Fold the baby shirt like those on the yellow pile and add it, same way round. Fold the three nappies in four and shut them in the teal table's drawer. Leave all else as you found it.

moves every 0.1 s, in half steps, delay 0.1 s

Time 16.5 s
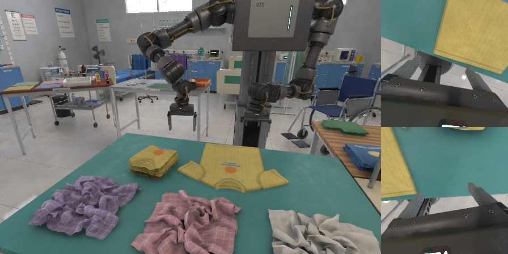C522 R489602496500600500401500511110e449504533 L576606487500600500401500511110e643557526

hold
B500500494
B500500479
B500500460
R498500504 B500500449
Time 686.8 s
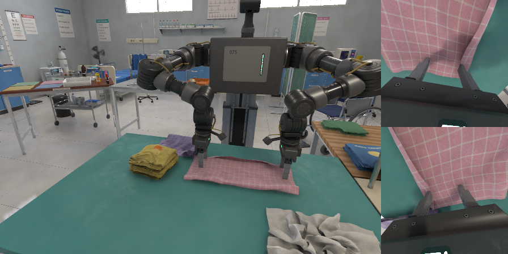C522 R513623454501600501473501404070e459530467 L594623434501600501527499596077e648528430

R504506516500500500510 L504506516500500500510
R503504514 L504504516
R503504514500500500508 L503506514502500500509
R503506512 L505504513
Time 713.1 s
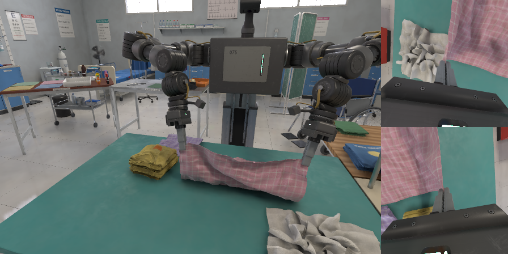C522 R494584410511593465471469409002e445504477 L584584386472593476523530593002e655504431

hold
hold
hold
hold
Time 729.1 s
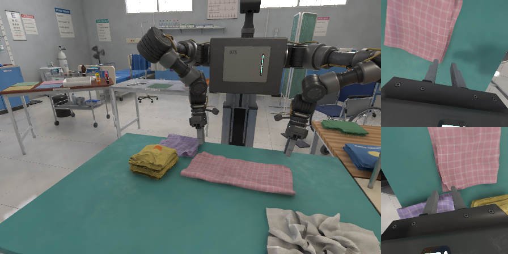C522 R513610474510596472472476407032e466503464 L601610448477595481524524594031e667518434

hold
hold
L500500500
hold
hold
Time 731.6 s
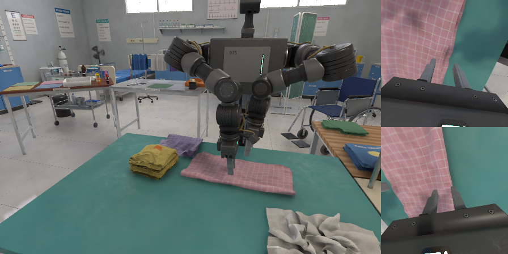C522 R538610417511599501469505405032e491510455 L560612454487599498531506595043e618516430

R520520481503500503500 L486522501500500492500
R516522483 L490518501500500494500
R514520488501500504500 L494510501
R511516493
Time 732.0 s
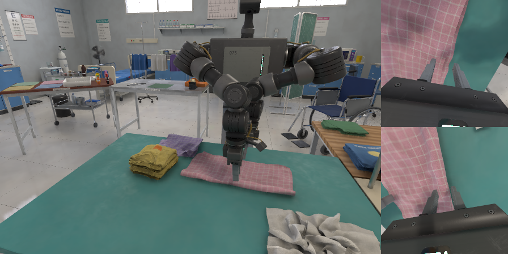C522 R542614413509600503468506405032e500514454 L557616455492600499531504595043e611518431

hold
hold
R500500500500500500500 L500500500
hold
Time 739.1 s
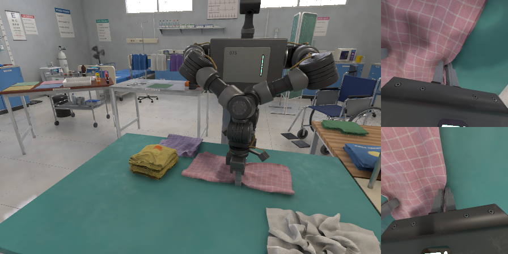C522 R544623416507600504468506405006e504522454 L555623450496600497532505595009e606523432

hold
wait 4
R500496500 L500498500
R500490500 L502492500500500502500
R500480500501500498500 L502482500499500504500
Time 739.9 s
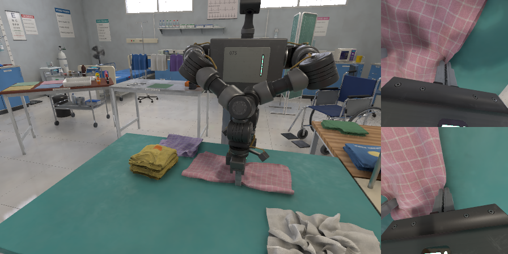C522 R544623416507600504468506405002e504522454 L555623450496600497532505595003e606523432

R500472500501500496500 L500472500
R500464500500500494500 L500464498497500505500
R500460500 L500458498497500505500
R498454499501500496500 L500454500498500507500
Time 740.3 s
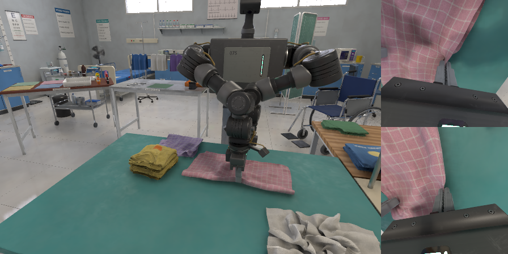C522 R545619416509600504468507405002e502519454 L555619450493600496532506595003e608519432

R500448498501500496500 L500448500500500506500
R499436496499500494500 L500438498500500506500
R500428498499500494500 L500428498500500506500
R498416499499502494500 L498418499498502509500e521434503
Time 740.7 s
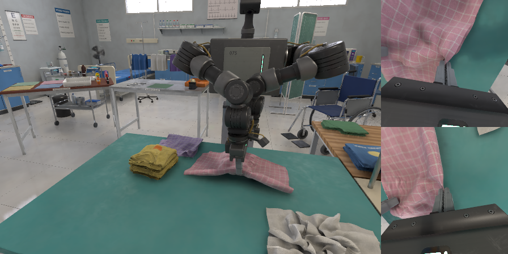C522 R544609415512599504469508405002e498513454 L555609449489599495531508595003e612513431

R498412499500502494500e476440510 L498412499498502509500
R500410498498502492500e476436512 L498410499498502509500
R499410496498500492500e477438514 L500408498498502509500
R499412496499502494500 L500412498500500506500
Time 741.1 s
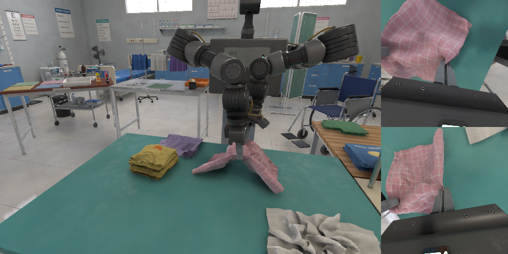C522 R544593415516599503468508406002e493502456 L555593449484598494532511594003e617500431

R497416497500502494500 L497416497500500506500
R500422498 L497424497500500506500
R498432499499500496500 L498434499500502506500
R500446500499500496500 L500446498499502504500
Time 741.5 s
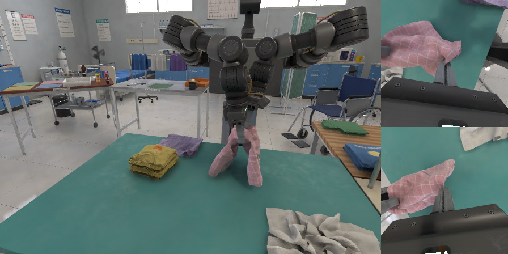C522 R543577414520598502467509406002e489492458 L554577449479598493531514594003e623489433

R500462500 L500460500499502504500
R500478500 L500478500
hold
hold
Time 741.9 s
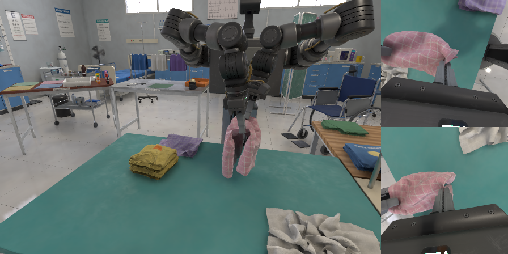C522 R543569414522598502467509406002e488488460 L554569448476597493532515594003e626484434

L500500498
hold
hold
hold
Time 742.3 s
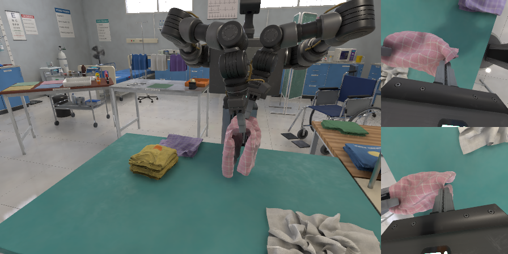C522 R543569414522598502467509406002e489488460 L554569448476597493532515594003e626484434

hold
hold
hold
hold
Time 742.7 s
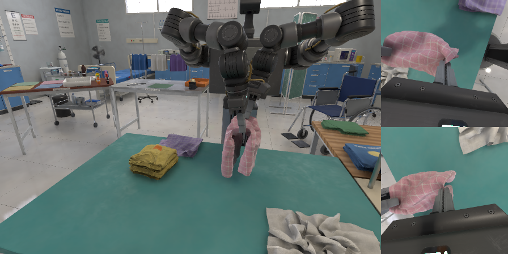C522 R543569414522598502467509406002e489488460 L554569448476597493532515594003e626484434

hold
hold
hold
hold
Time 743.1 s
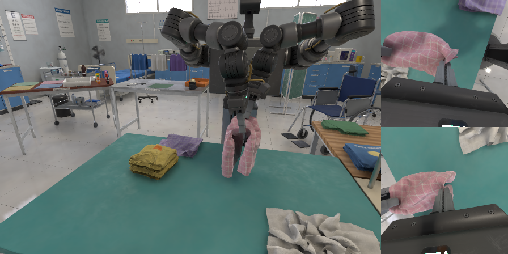C522 R543569414522598502467509406002e489488460 L554569448476597493532515594003e626484434

hold
hold
hold
hold
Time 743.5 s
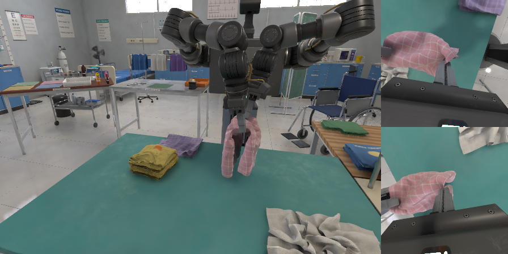C522 R543569414522598502467509406002e489488460 L554569448476597493532515594003e626484434

hold
hold
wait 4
R496498499500504498500 L501498498498502499500
R491498498500506498500 L502496493495506495500
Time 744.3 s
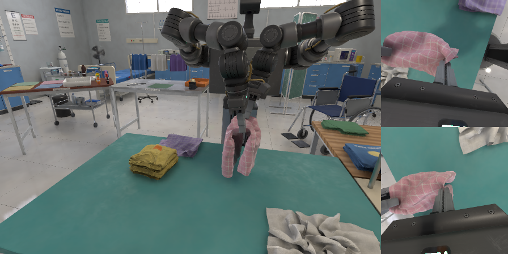C522 R543569414522598502467509406002e489488460 L554569448476597493532515594003e626484434

R484496496501510498500 L501496489492510494500
R483496496501514498500 L503496487492512492500
R480496495503518497500 L504496483492516492500
R478496495503518497500 L503496481490518492500
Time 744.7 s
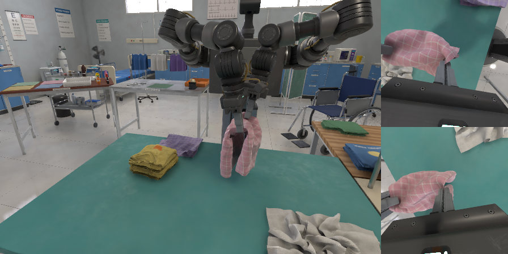C522 R541568413523597501461510409002e486488460 L555569446480597490539518591003e624483435

R478494493503520497500 L502496477488520493500
R475494492503522497500 L504496476487522491500
R473494492503524497500 L503494472487524491500
R471496493505524497500 L503494472487524489500
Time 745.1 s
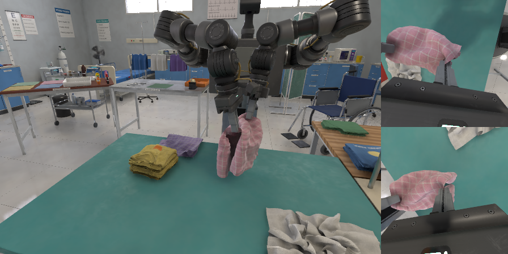C522 R536568412525597500449513415002e482489461 L556568442483597485551521583003e623481436

R471496493505526497500 L503494470487526489500
R471496493505528497500 L502496468487528489500
R471496493505528495500 L500496467487528491500e490486509
R471496491505528495500 L500496467487528491500
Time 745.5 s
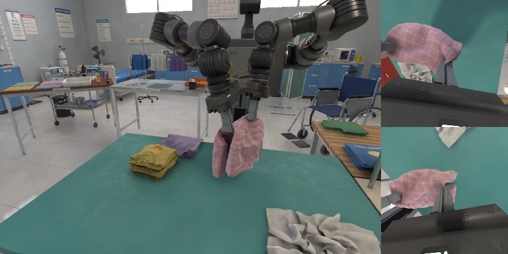C522 R531567410527596498436517425002e477490462 L556567436487597480566524571003e621479437

R473496490505526495500 L498496468487528491500
R473496492503526497500 L498496468487530491500
R475498492503526497500e479500507 L496498466487528491500
R478498493505526497500 L496498468487528491500
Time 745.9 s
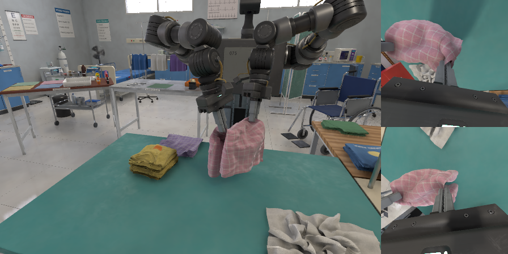C522 R526566409530595496425521438002e472492463 L556566430489596474580524555003e619477439

R478498493505526495500 L492498467488528493500
R478500493503526495500 L492500467490530494500
R478502493499528496500 L490500461491530496500
R477502491498530499500 L489502457489532499500
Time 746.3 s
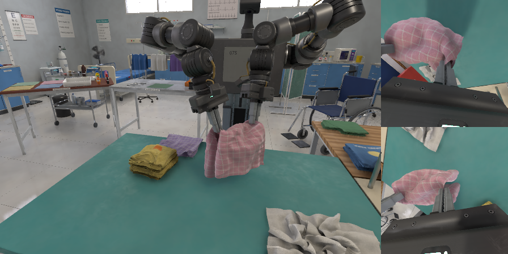C522 R522566407531595493416525452002e468493465 L554566424488595470590523538003e618477439

R480502493495532497500 L485502450490536501500
R479502491493534498500 L485504448490538502500
R480504493489536497500 L484504444489540505500
R477506491486536495500 L484506444487540507500
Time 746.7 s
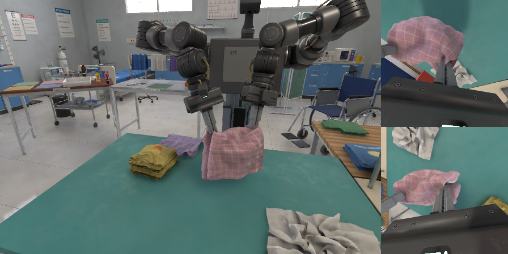C522 R518567406530594483408525470002e462496467 L552567414481593468596525515003e621479437

R478506493486536495500 L484506444485542508500e532520490
R480506493486534493500 L484506446485538508500
R489504497489522497500 L489502464489526505500
R493502498
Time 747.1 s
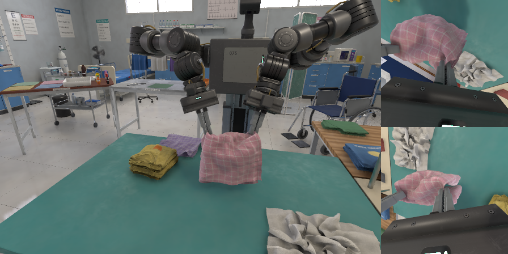C522 R514568404528591469404526489002e454499471 L548568404468589466595529488003e626483435

R500498500498502500500
hold
hold
hold
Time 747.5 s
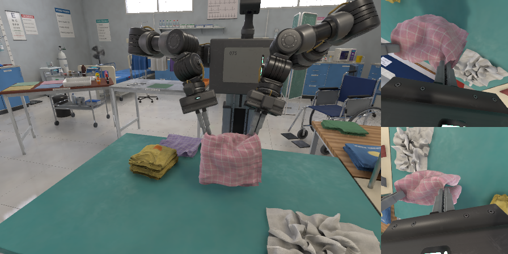C522 R513568404527590466404526491002e452500472 L548568403467588466594530485003e628484435

hold
hold
R493502498493510498500e489502507 L496504483495512503500
R486506495486522495500 L489506466489524505500
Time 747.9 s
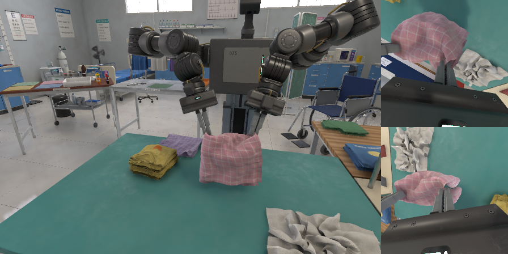C522 R513568404527590466404526491002e453500472 L548568403467588466594530485003e628484435

R482510494482528492500 L489510455485530508500
R486512495480524493500 L488510460484530508500
R489512497480520495500 L490512468484524508500
R493510498480516495500 L494512475484520508500
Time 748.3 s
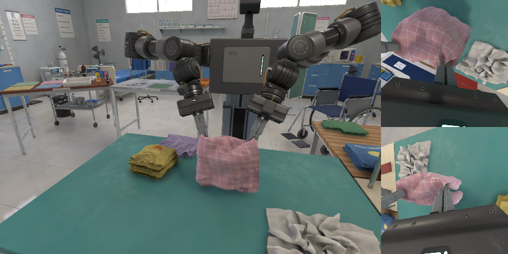C522 R511570403525584452404529503002e448504475 L546570395457583465588531465003e631488433

R496512499483510496500 L497512486485514508500
R498516500483506498500 L499514496487510507500
R502522508484502500500 L501522506487506507500
R504530516484502502500 L503530514487504505500
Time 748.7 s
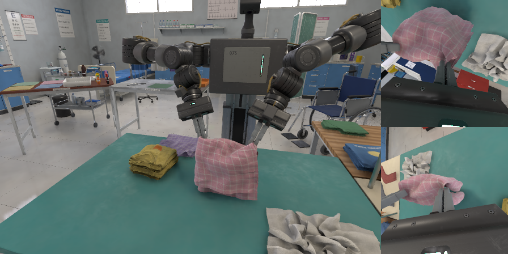C522 R510572403523578441405532505002e444508478 L545573393450578462584532455003e635493431

R505538521484500502500e484534510 L506540523485502506500
R507546527482498502500e483538513 L507546527485502506500
R508550531482498502500e483548515 L510550531485500506500e515540492
R509554535484498504500 L511552534485500506500e508544492
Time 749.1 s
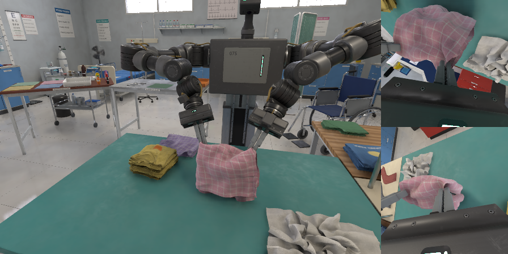C522 R511580407522571433405531502002e441515480 L546580397447572456582530451003e638499430

R511550536486498503500 L509550537485500506500
R510554539486498503500 L510554541485500506500
R510548539486498501500 L512548538487500505500
R509542537488498503500 L511542536487500505500
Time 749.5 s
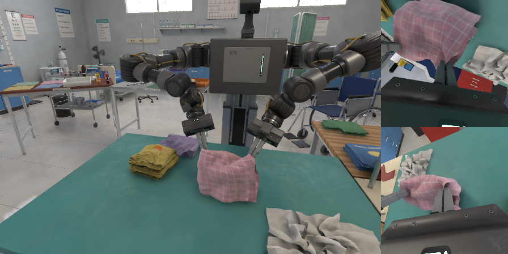C522 R513590414521565427404528498002e438525483 L548590404444565449581528448003e640508429

R509534535488498503500 L511534534489502505500
R511528534490498502500 L509530535491502504500
R511526536490498501500 L509524535491502504500e520552505
R511522536490498501500 L509522537491500504500e526562506
